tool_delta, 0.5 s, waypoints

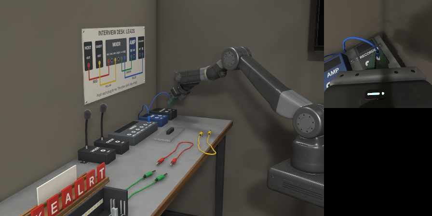R 50 456 2117, -48 70 52, 73 0 68, 11. Base. Camera 1342, 0 22 97, 100 0 0

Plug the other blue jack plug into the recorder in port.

R491500508500500500489 B500500500
